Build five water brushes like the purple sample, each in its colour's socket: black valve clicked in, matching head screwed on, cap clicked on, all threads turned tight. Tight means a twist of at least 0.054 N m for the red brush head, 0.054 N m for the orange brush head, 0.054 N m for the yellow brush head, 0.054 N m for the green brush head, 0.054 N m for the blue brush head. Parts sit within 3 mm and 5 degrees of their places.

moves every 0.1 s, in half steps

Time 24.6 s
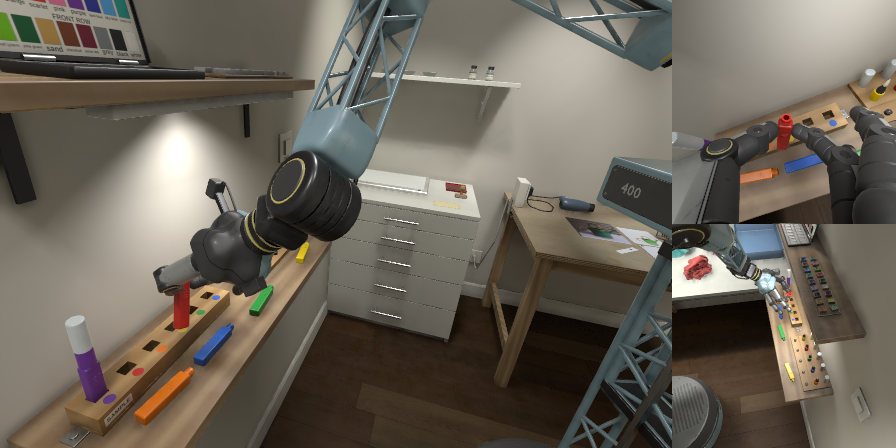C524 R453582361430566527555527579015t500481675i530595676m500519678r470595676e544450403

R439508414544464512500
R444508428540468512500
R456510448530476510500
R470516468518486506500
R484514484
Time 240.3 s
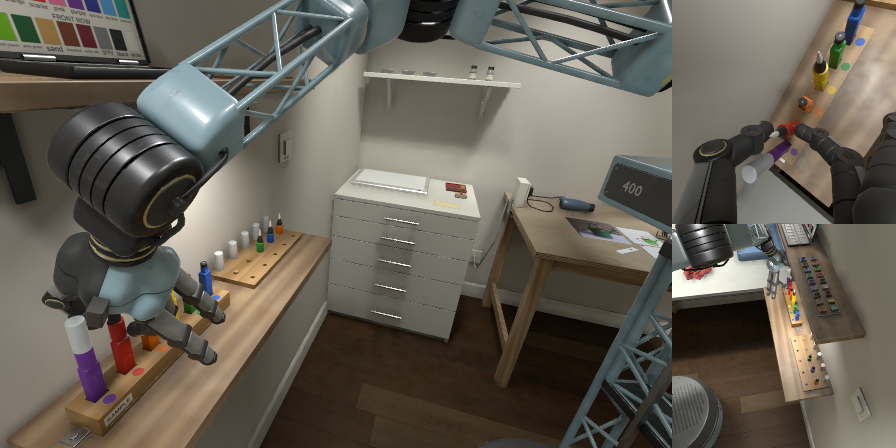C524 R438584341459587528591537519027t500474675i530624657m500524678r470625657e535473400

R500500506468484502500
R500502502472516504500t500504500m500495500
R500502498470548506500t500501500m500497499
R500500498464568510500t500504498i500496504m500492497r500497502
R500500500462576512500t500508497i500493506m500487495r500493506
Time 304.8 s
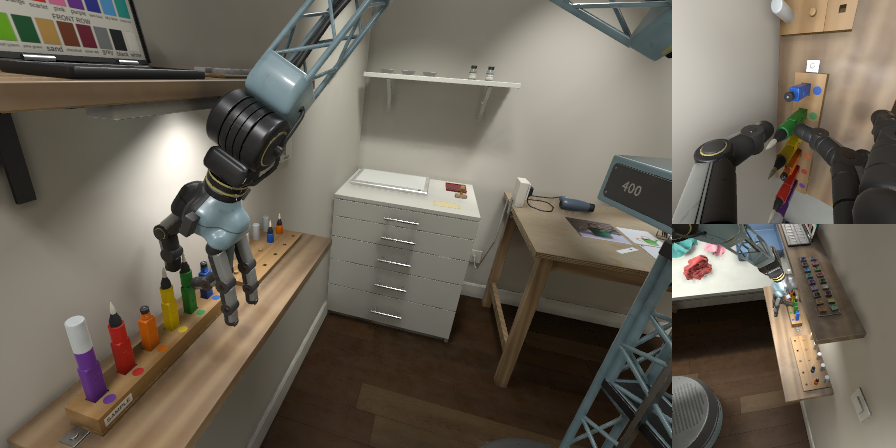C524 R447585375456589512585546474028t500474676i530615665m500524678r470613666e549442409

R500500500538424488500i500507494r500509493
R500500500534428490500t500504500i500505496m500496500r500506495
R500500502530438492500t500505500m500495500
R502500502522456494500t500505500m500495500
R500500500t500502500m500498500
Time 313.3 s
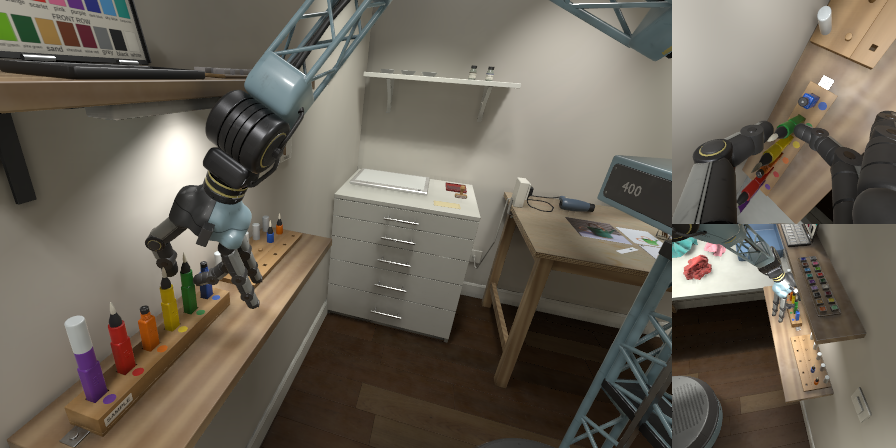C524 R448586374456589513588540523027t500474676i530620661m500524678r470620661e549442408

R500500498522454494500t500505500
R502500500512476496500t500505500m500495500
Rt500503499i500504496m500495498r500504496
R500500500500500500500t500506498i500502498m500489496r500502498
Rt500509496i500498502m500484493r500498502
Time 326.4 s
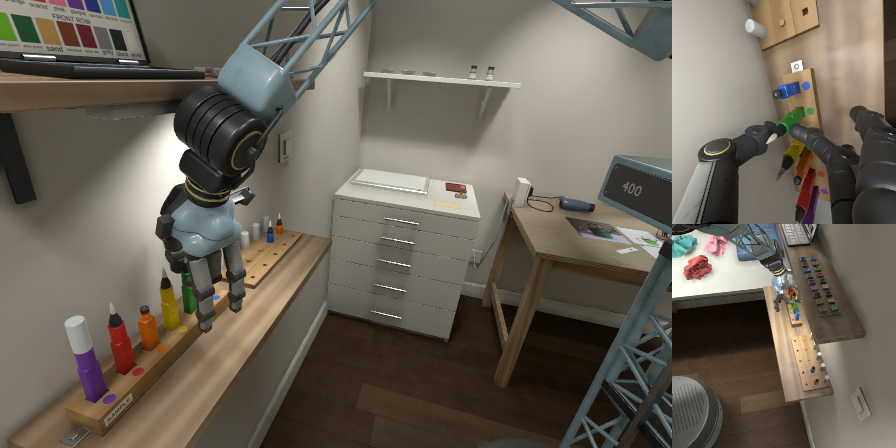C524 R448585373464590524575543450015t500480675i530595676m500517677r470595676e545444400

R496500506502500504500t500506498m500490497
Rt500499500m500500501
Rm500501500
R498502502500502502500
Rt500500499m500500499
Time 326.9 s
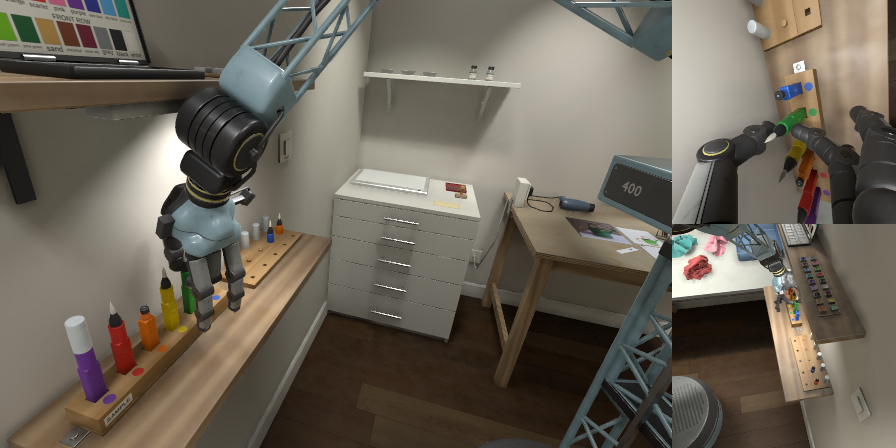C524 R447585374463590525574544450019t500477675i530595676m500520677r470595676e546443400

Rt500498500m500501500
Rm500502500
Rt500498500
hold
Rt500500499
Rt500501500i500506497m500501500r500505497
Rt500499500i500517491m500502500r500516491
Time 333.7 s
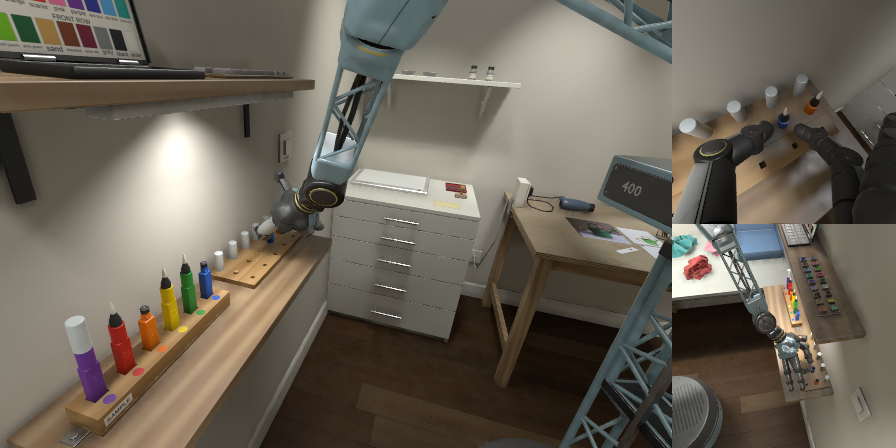C524 R472602450454570555574495568026t500474676i530625657m500523678r470625657e534463346

R494510506
R492512510
R490510512
R488510514
R488508514
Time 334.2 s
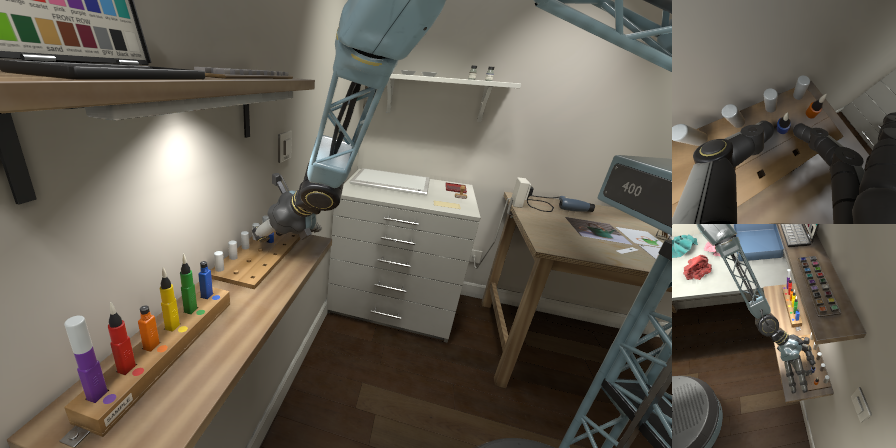C524 R470604452454570555574495568026t500474676i530625657m500523678r470625657e532465349

R490506512
R492502508
hold
hold
Rt500501500m500499500
Rt500504500m500495500
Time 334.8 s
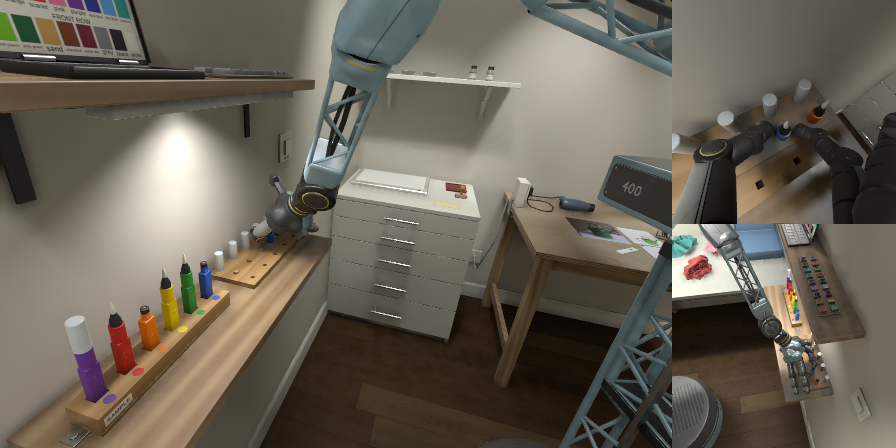C524 R468605454454570555574495568026t500474676i530625657m500523678r470625657e532467351

hold
Rt500504500m500495500
Rt500504500
Rt500501500
Ri500498502m500497499r500498502
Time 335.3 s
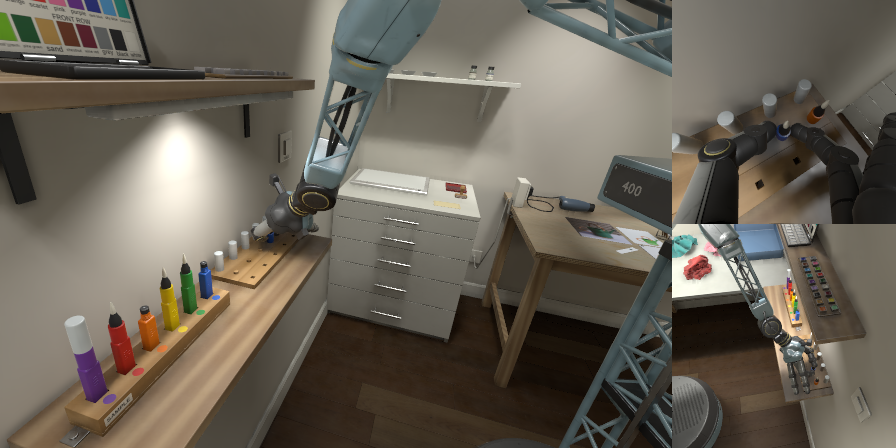C524 R468605454454570555574495568017t500478676i530625657m500519678r470625657e532467351

Rt500501500i500496503m500496499r500496503
Ri500496504r500496503
Rt500502499r500497503
Ri500495504r500495504
Ri500497502
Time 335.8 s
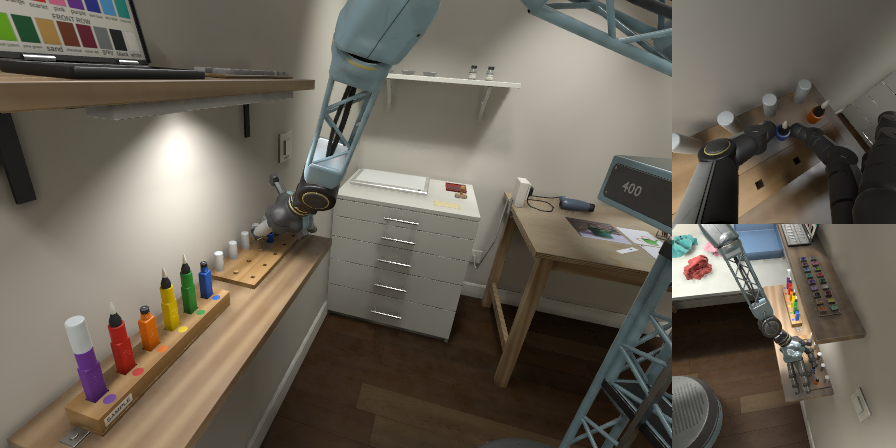C524 R468605454454570555574495568017t500478676i530620661m500518678r470620661e532467351

Rr500497502
R500496502i500498501r500498501
R500490502
R500482502
R500476486500504500500
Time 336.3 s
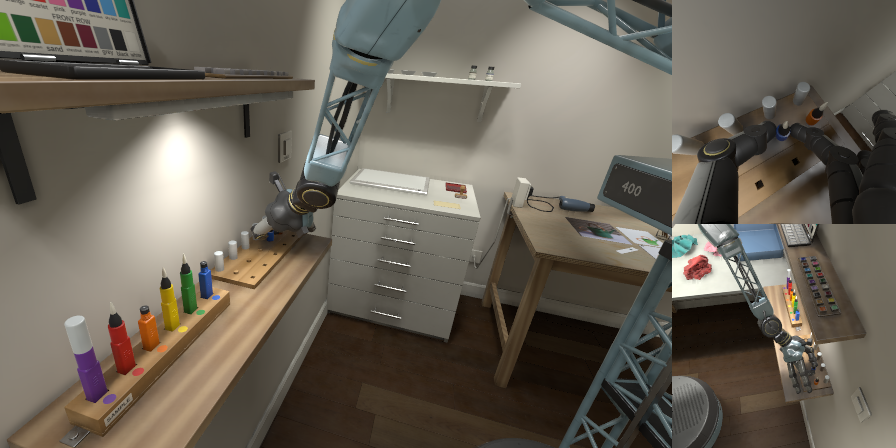C524 R468603455454570555574495568017t500478676i530616664m500518678r470615664e532465351

R498470458500512500500
R494464426498518498500
R490456400498520498500
R488450390500522500500
R484448382500522500500
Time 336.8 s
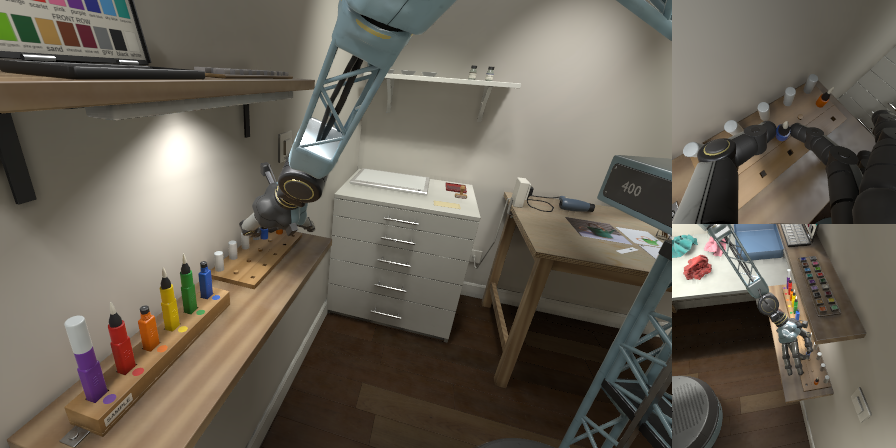C524 R467595440461571559581496559017t500478676i530616664m500518678r470615664e538461329

R476450378500524498500
R468452378500524498500
R462458376502524500500
R456462374502524500500
R454470380502524500500e536562420
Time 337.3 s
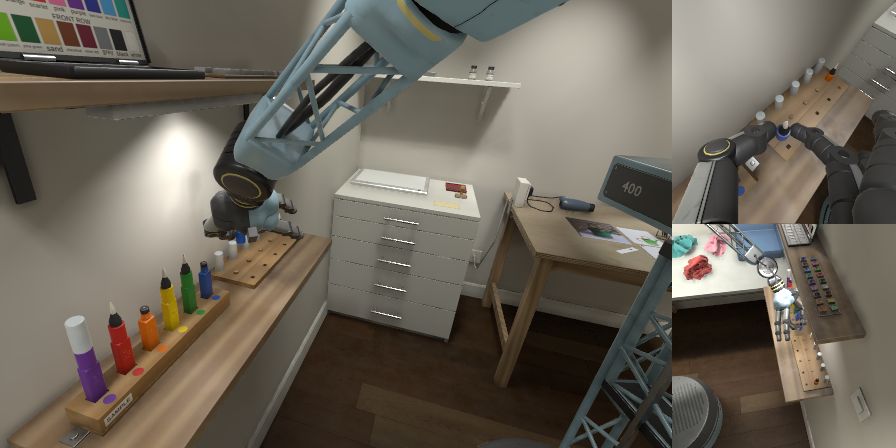C524 R460582407475571566592496539017t500478675i530616664m500518678r470615664e551471297

R454478396502522500500e526568440
R462488418502518500500e518574454
R474500444502514500500
R484506468502510500500
hold
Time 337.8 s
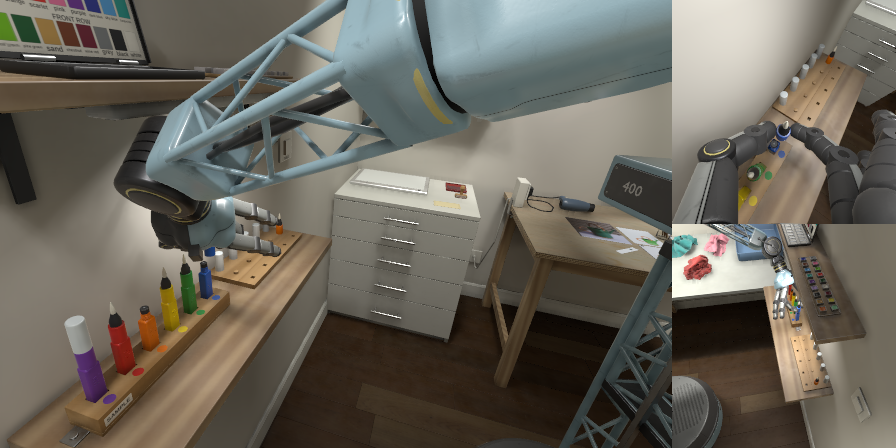C524 R452580388486570570597495525017t500478675i530616664m500518678r470615664e555486287

R498502498
hold
hold
hold
hold
R498502496
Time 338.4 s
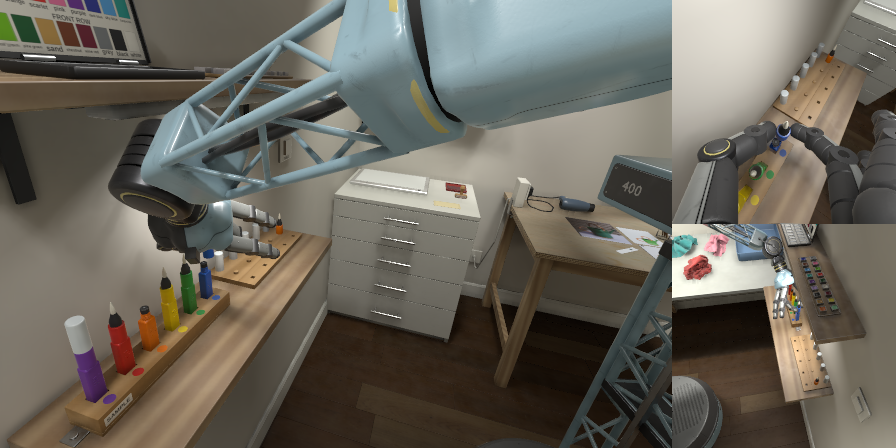C524 R452580388486570570597495524017t500478676i530616664m500518678r470615664e555486287

R494502492t500504499i500499501m500493498
R494504488502500498500t500508498i500495504m500488496r500495504
R494502488t500510497i500492505m500486494r500492505
R494504490i500492505r500492505
R496504496i500492505m500486494r500492505
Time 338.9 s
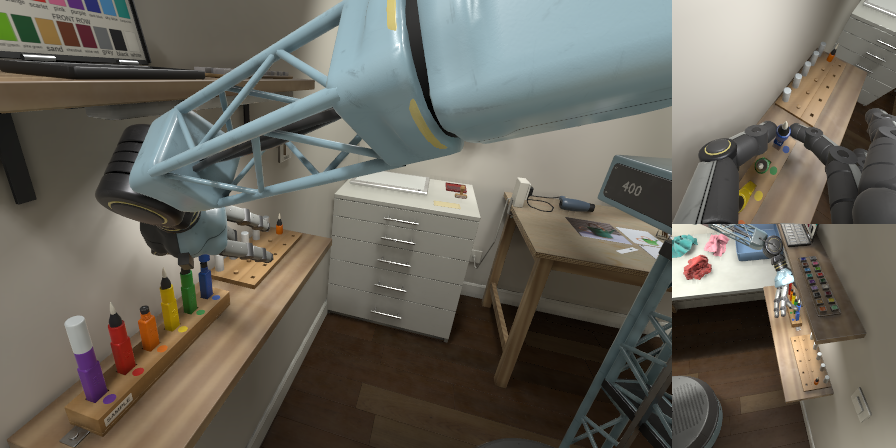C524 R450581385486569571597494524014t500479675i530609669m500516678r470609669e555488287

R500506500i500492505r500492505
R500508500i500492505m500486495r500492504
R500510500i500491504r500491504
R500512500
R500512500i500495502r500496502
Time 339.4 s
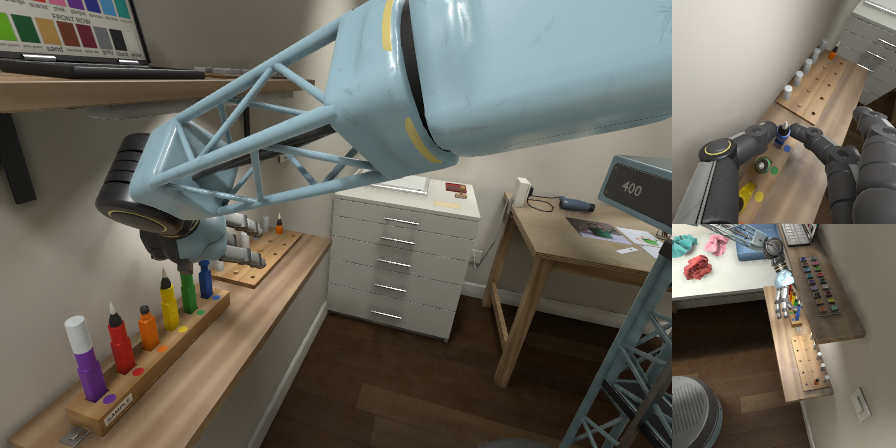C524 R450583385487569571597494524014t500479675i530597675m500516678r470597675e554490287

R500512500e502518496
R500510500e506522492
R500510500e506522492
R500508500e502518496
R500508500
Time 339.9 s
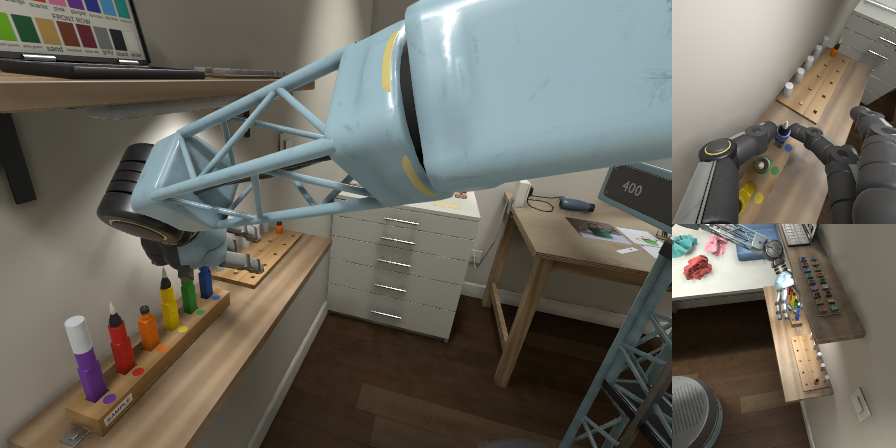C524 R450586385486569571597494524014t500479675i530595676m500516678r470595676e555495286

hold
hold
hold
R500502502t500507498m500489496
R500500502t500502499m500496499
R500500502t500499500m500501500
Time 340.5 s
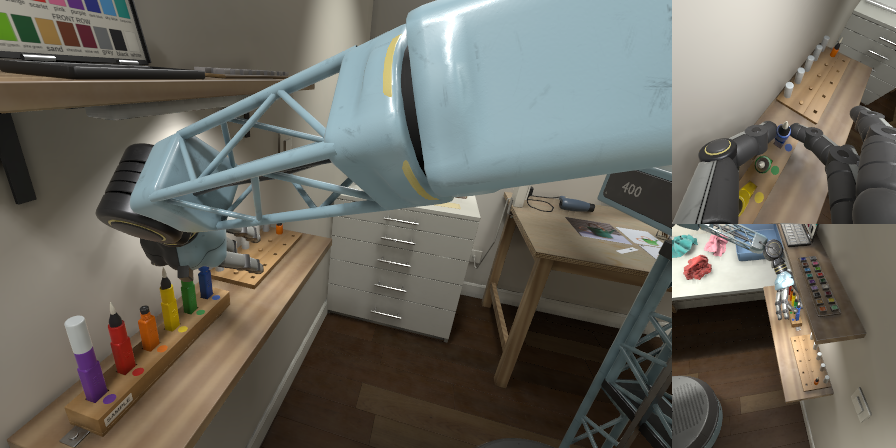C524 R450585385486569571597494524015t500479675i530595676m500517678r470595676e555495286

hold
Rt500499500
Rt500499500m500500499
Rt500497500m500503500
Rt500496500m500503500
Rt500497500
R502496500t500499500i500514493m500502500r500514493
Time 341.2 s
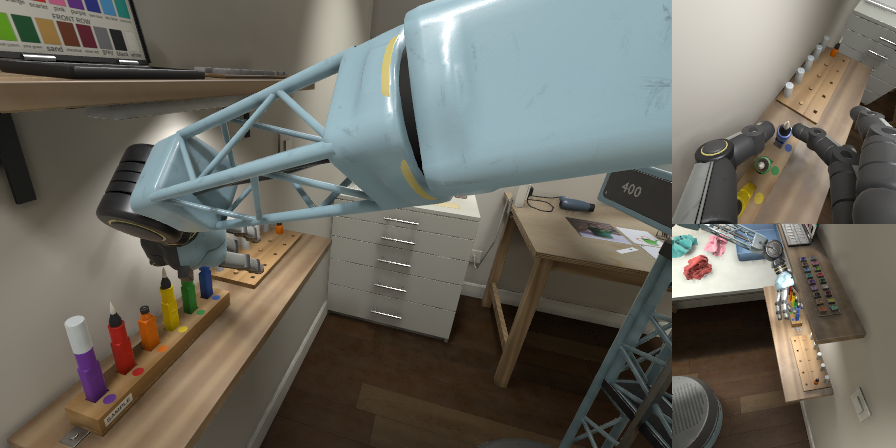C524 R450586385486569571597494524023t500475676i530595676m500521678r470595676e555495286

R502480494i500517491m500502500r500517491
R502462488t500499500i500517490m500503500r500521488
R508448484i500516489r500516489
R518442482498500500500i500514490r500512491
R538444478496498500500i500510492
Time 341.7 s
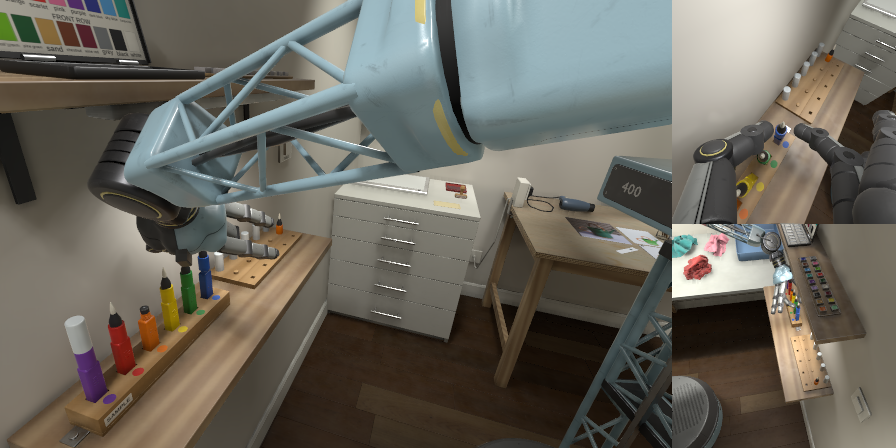C524 R452576382486569571597494525027t500474676i530619662m500524678r470620662e558488283

R558454474492498500500i500505496r500505496
R584486474482496500500i500502498r500503497e552432462
R594520478472492500500i500504496e548434470
R578552488470490500500i500503497r500502498e520430502
R550568496472492500500i500503497r500504497e490426536
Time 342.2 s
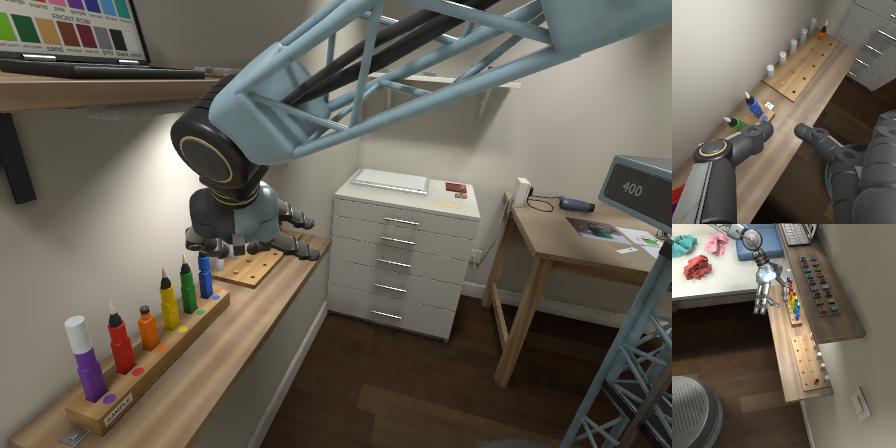C524 R471576376482580557595500531028t500473676i530622659m500524678r470622660e568470277

R526562502476494498500i500504496e472438552
R516544500480496498500r500502498
R508520498
Ri500503497
R500502500
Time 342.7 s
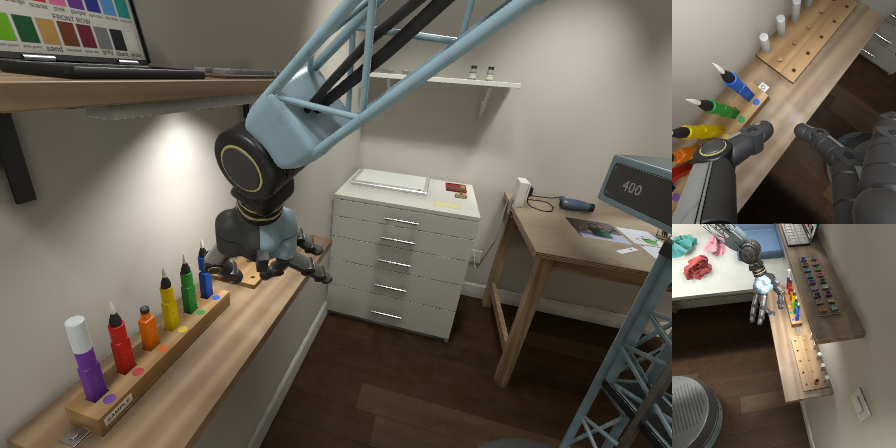C524 R475586376481587546594503534028t500473676i530622660m500524678r470625657e564461285

hold
hold
hold
hold
hold
R502502504498498500500i500503497
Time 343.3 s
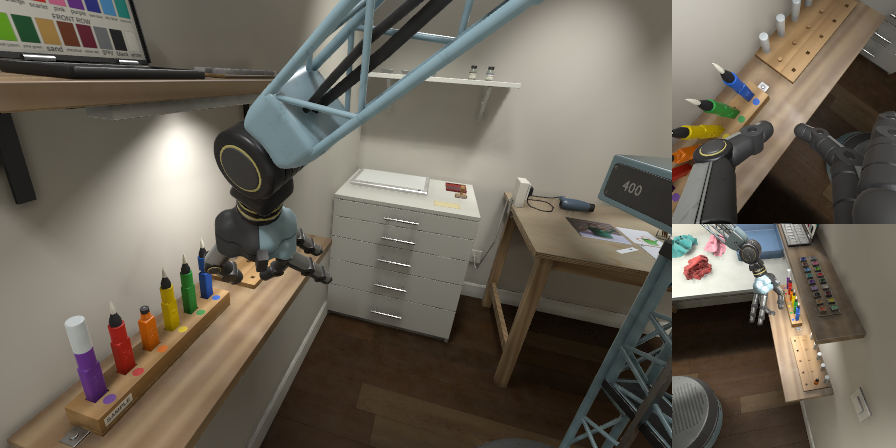C524 R475586376481587546594503533028t500473676i530621660m500524678r470625657e564461285

R504506506
R506510510
R508512510498498500500i500503497
R510514512496498500500e488478528
R512516514496498500500e484472536
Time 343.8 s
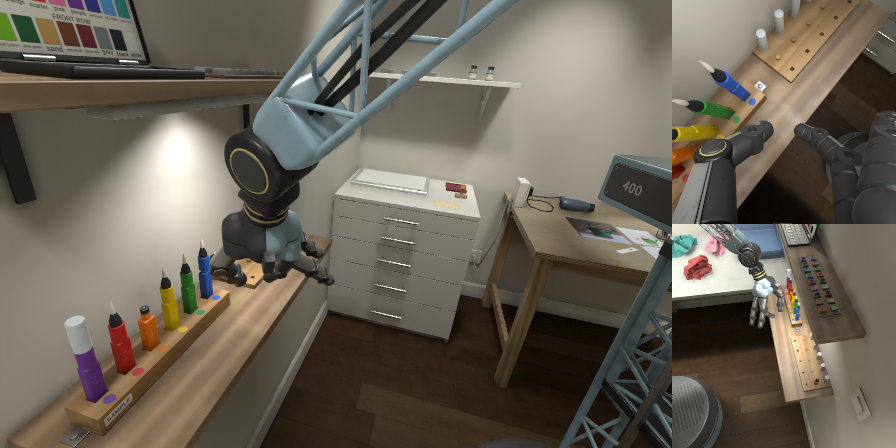C524 R476588378480588544594504535028t500473676i530619662m500524678r470625657e562458289

R514520518496498500500i500503497
R514520514496496500500
R516522514494494500500i500503497
R516518512494494500500i500507494e482462554
R518518514494494502500i500507494e482458560
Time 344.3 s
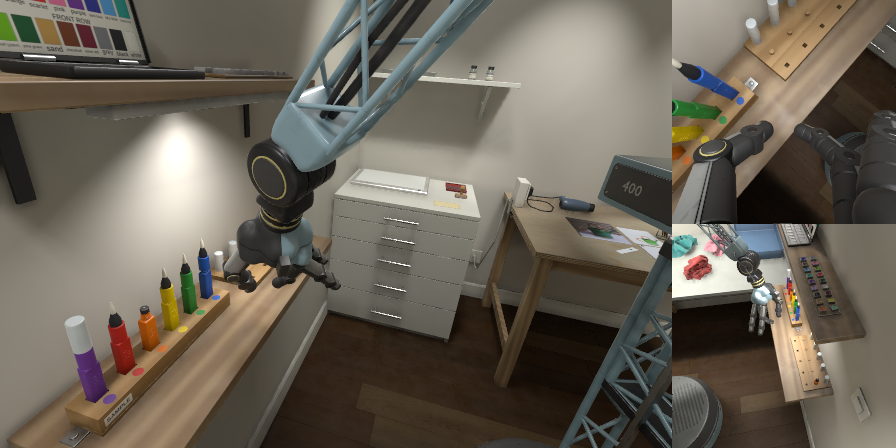C524 R480593381479589539592505538028t500473676i530618663m500524678r470625657e557450300

R518516510494494502500e484458560
R518512506496492502500e486458562
R516508504496492504500e488456566
R514506502496492504500
R512500500494492504500
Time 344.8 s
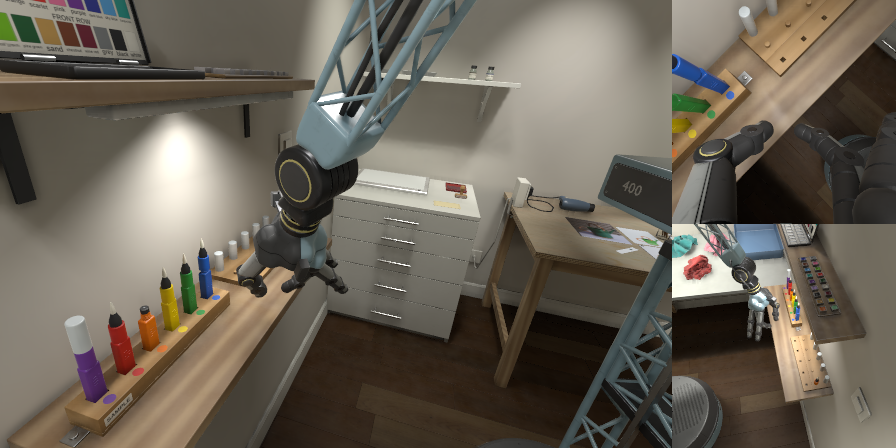C524 R484596383474590535590509543028t500473676i530625657m500524678r470625657e554440315

R510494496496490506500
R510488496496490508500
R506484494498490508500
R504476492498490508500
R502472490500490510500e514456568
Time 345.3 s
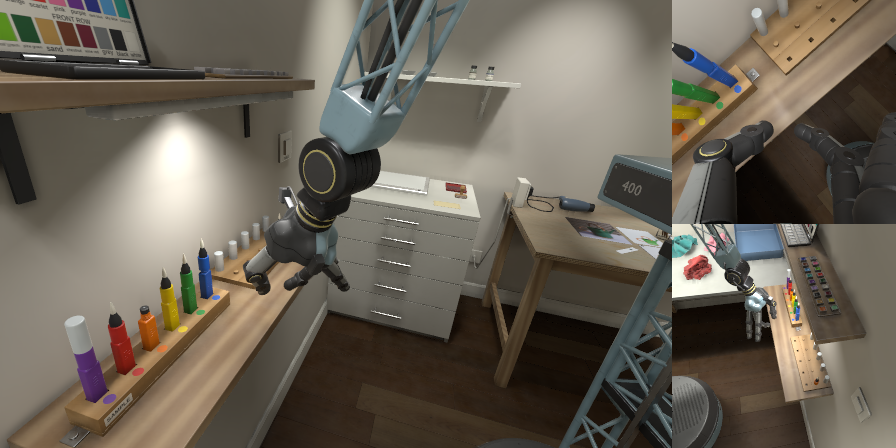C524 R485593381465589530584516551028t500473676i530625657m500524678r470625657e554428333

R500466492502490510500e516454570
R500462494502490510500
R498456492502490510500e522456566
R498454492504490512500e524460562
R496452494504490512500e526462558
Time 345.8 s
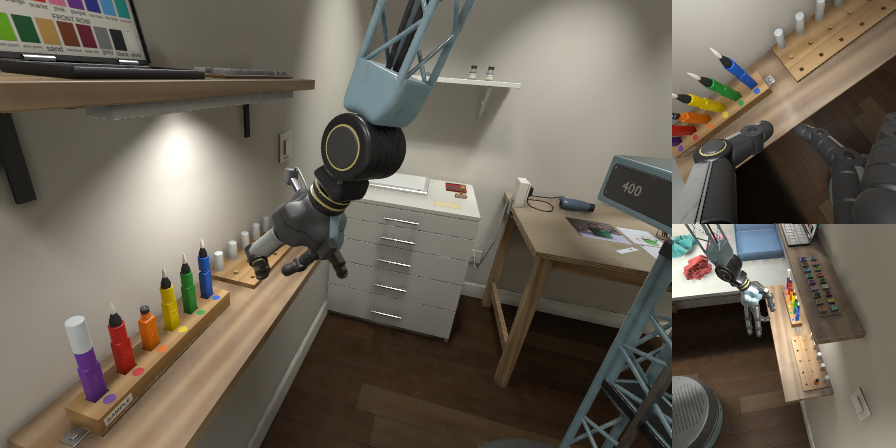C524 R485583379454584529578522559028t500473676i530625657m500524678r470625657e559417349

R496452496506492512500e526464552
R496450498506492510500e526466548
R498450498506492510500e526468544
R496452498506492510500e526472540
R496456498506494510500e526476534
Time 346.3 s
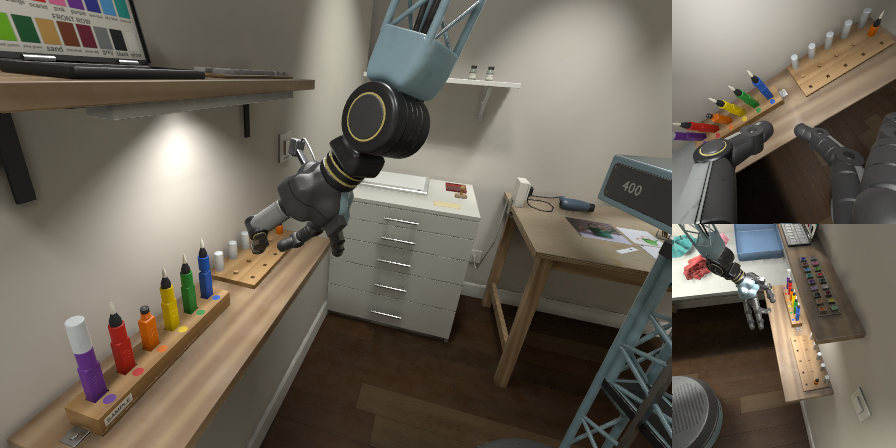C524 R484570378445578530571526566028t500473676i530625657m500524678r470625657e566409360

R498460500506494508500e524480530
R498462500506496508500e522480526
R500466500506496508500e518484520
R500472500e514486516
R500478500504498504500e512490512
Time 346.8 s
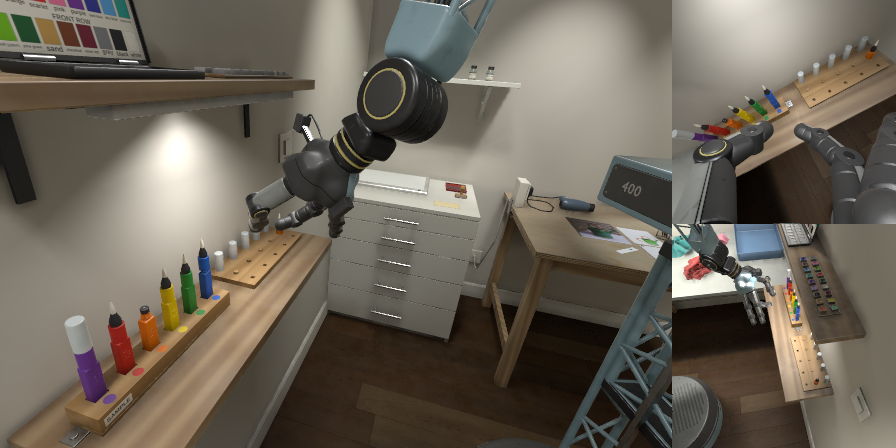C524 R483561378439573531567527570028t500473676i530625657m500524678r470625657e572404366

R500484502502498504500
R500492500
hold
hold
hold
hold
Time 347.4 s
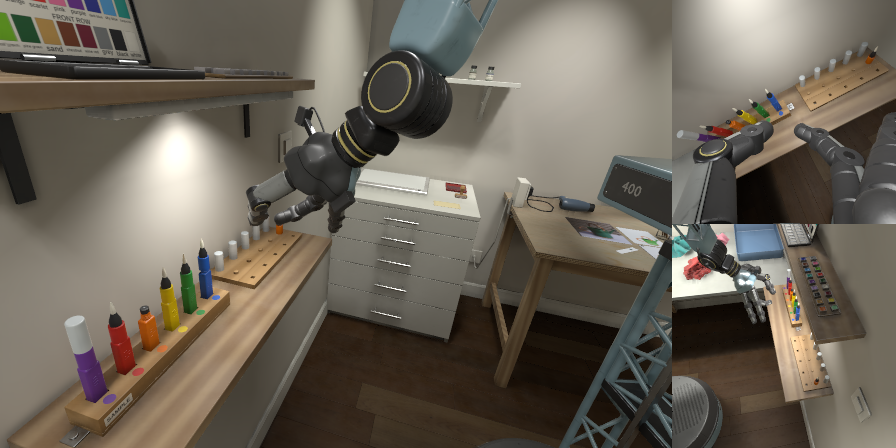C524 R483559378437571531566527570028t500473676i530625657m500524678r470625657e573403367

hold
R500500502
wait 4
R500502500
R502506500
R502512500e490508508
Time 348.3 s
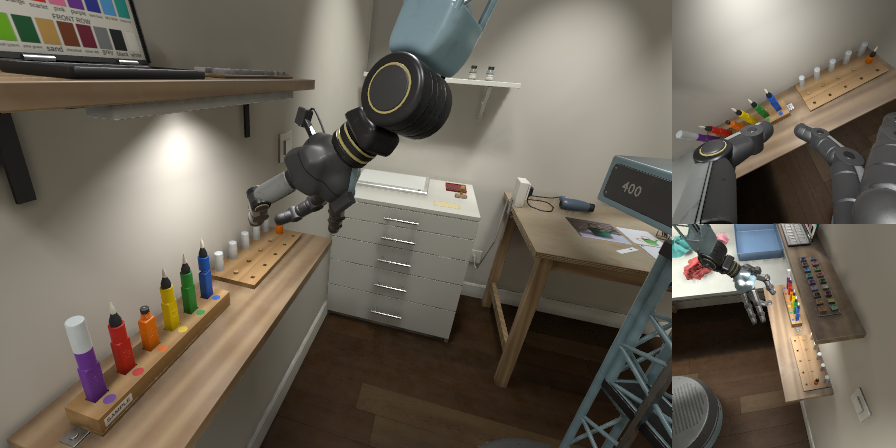C524 R483559378437571531566527570028t500473676i530625657m500524678r470625657e572403367

R500518500500500498500e484512514
R500524500e480516520
R500528498e478522522
R502532498500498498500e476526528
R502536498e472528532
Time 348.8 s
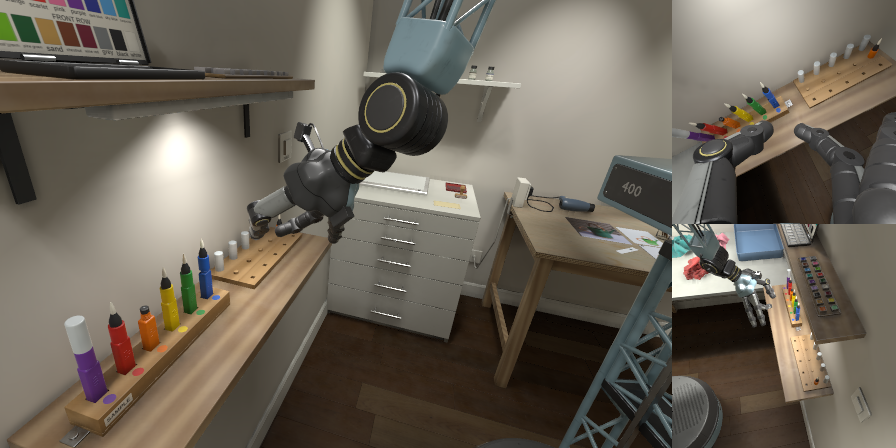C524 R483565378438572531566526571028t500473676i530625657m500524678r470625657e568408372

R502540498e468532538
R502544496498500500500e468538544
R502546494496500500500e468540550
R502546494496500500500e468544554
R502546494494500500500e470546558
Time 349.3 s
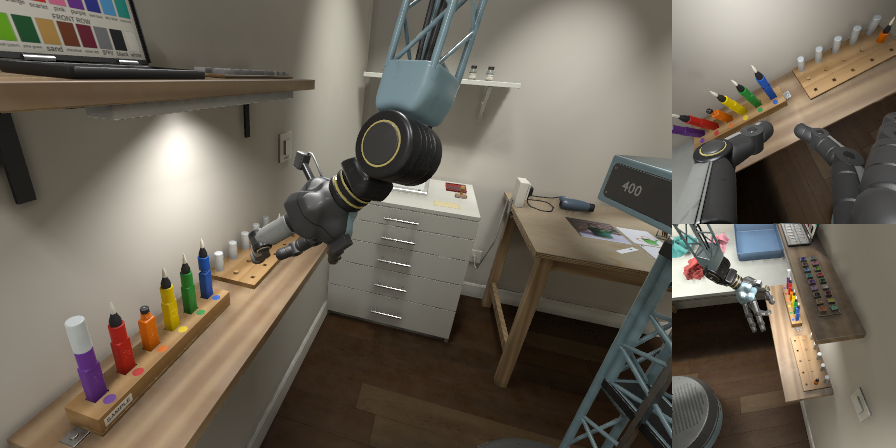C524 R484576377439573530566527570028t500473676i530625657m500524678r470625657e559417383

R502544492494500500500e474550564
R502542492494502502500e476552568
R500538490492502502500e478556572
R498536490490504504500e482556576
R496530492490504504500e486558578
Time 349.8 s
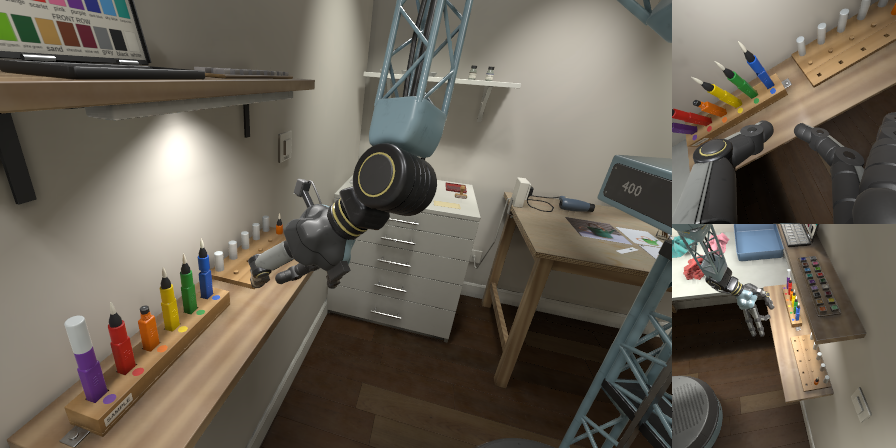C524 R484586375439574527567531568028t500473676i530625657m500524678r470625657e553431399

R496526494490504506500e492560578
R492520494490506506500e496560578
R492516496490508506500e500562578
R490510498490508508500e504560578
R490506500490508508500e508560576
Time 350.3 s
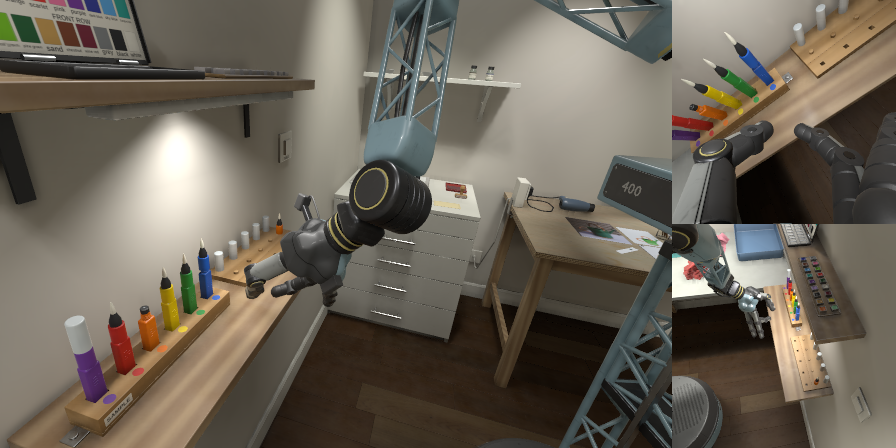C524 R482591373437573525570540560028t500473676i530625657m500524678r470625657e552446418

R488500504490508508500e512558572
R486496506490510508500e516554568
R484494510490510510500e516552562
R486492510490510510500e518550558
R486490512492510508500e518546552
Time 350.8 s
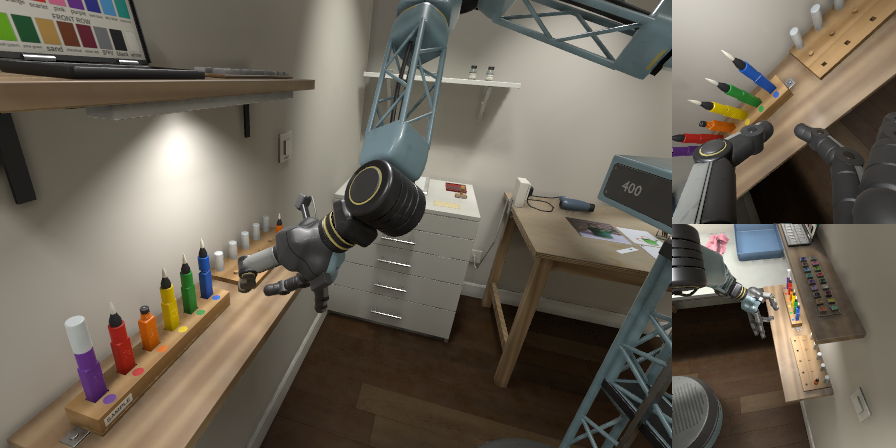C524 R479590375434571524571549551028t500473676i530625657m500524678r470625657e556459434

R488488514494508508500e518542546
R488488514494508508500e518536540
R492490512494508506500e516530534
R492490510496506504500e514528528
R494492510498504504500e512522524
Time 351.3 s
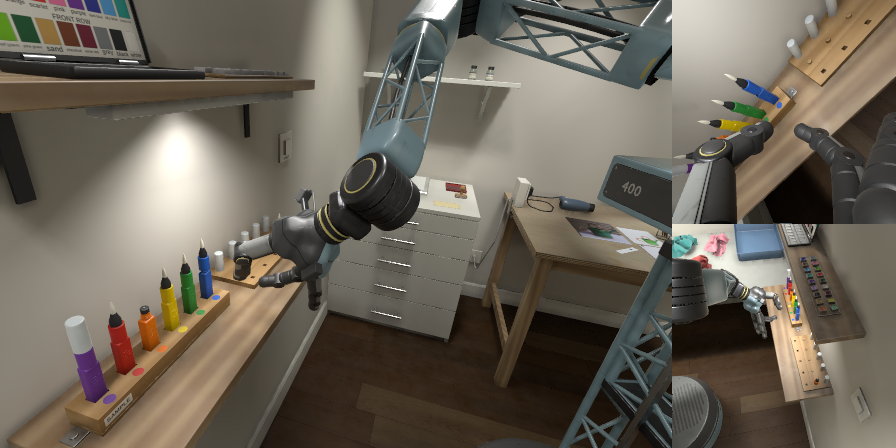C524 R476587379432569526572555541028t500473676i530625657m500524678r470625657e560467444

R496494508498504504500e508516516
Re506510512
R498498502
hold
R500500500
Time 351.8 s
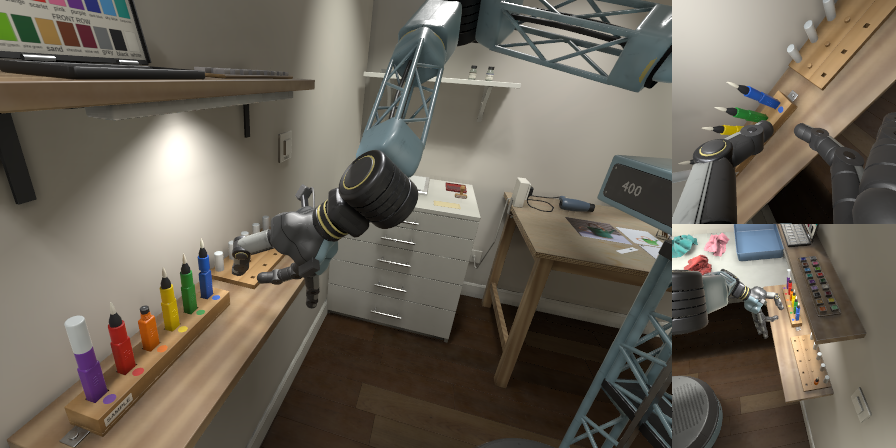C524 R475586380432568526572557540028t500473676i530625657m500524678r470625657e561470446

hold
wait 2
R486490500496500494500
R470478500494498484500
R452468504490496476500e514462500
R444462504488494470500e512462496
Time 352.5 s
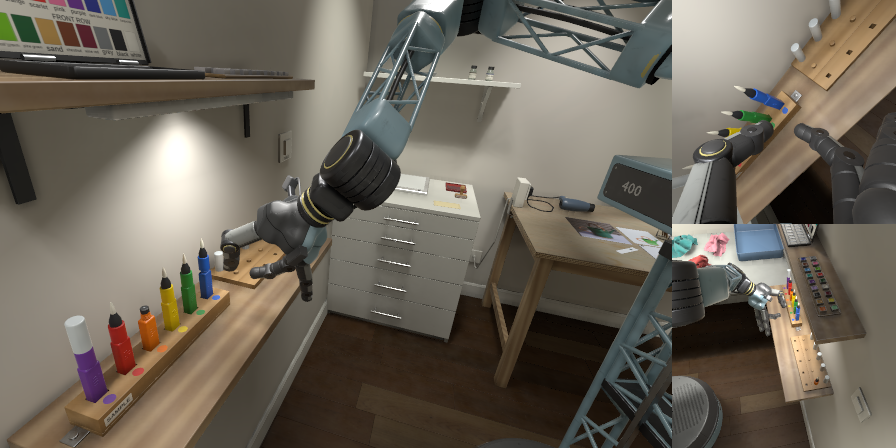C524 R471584380436573524575553539028t500473676i530625657m500524678r470625657e562465445

R438462506486494468500e506464490
R434462506484494468500e496472482
R442476506486496474500
R460494510492498486500
R480508510
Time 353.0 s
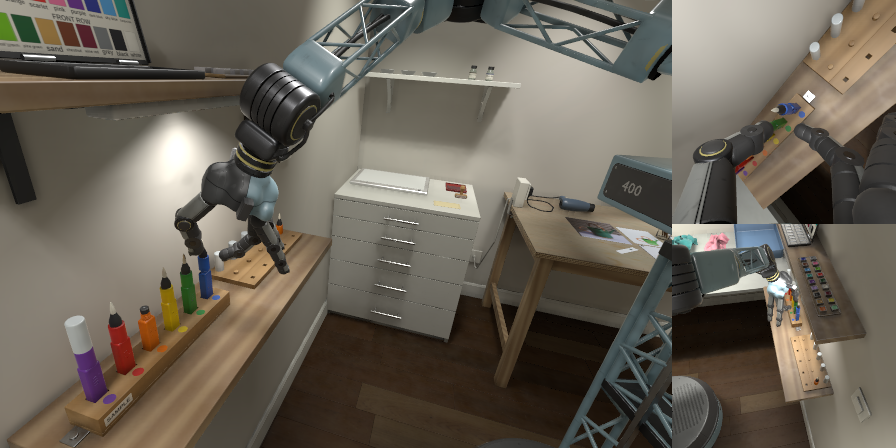C524 R456577381456589512585537537028t500473676i530625657m500524678r470625657e562460442

R492508506
hold
hold
R502500500
hold
hold
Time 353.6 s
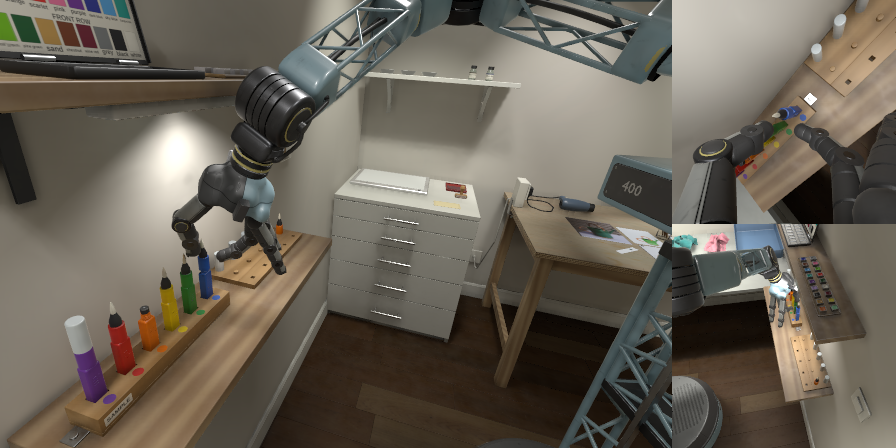C524 R455578382456589512585537537028t500473676i530625657m500524678r470625657e561461443

R496506504
R490512510502498500500
R486520514
R484522514
R484522512
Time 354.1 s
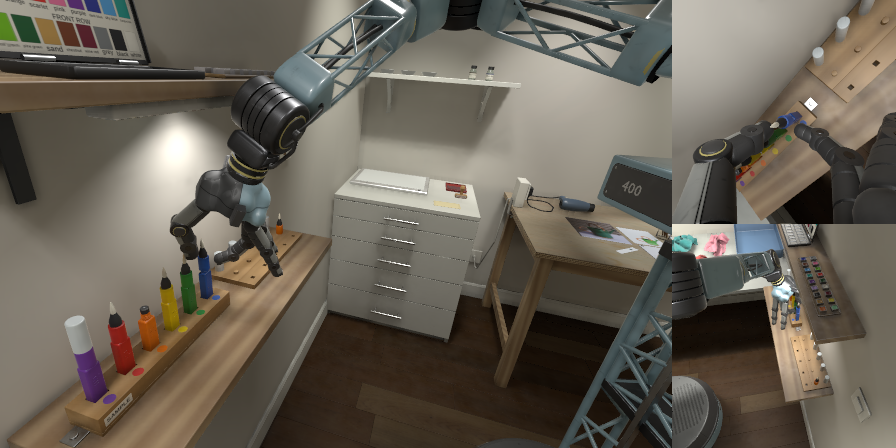C524 R453581385456589513585536538028t500473676i530625657m500524678r470625657e560464442

R486518510t500501500m500499500
R492512506t500505500m500495500
hold
Rt500505500m500495500
Rt500502500m500499500
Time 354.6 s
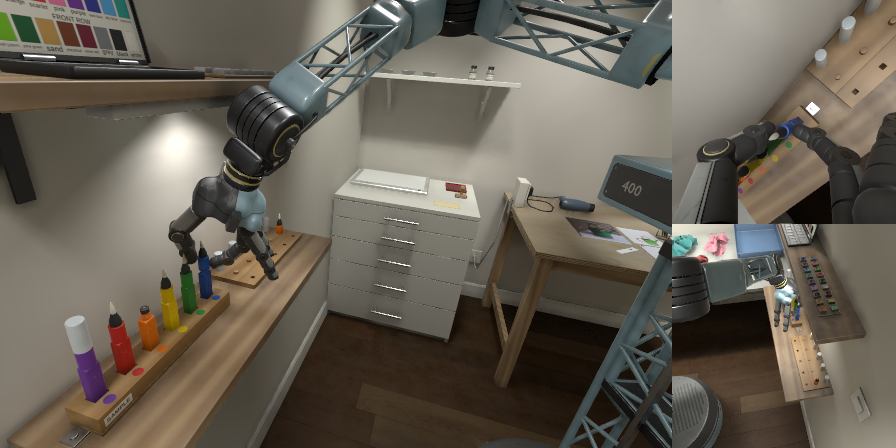C524 R451584386456589513585536538021t500477676i530625657m500521678r470625657e559466442

Rt500503499i500499501m500494498r500498502
Rt500506498i500495504m500489496r500493506
Rt500509496i500491507m500485494
R500500500498504500500i500492507r500492506
R500500500490522504500t500509497i500492506m500486495r500492506
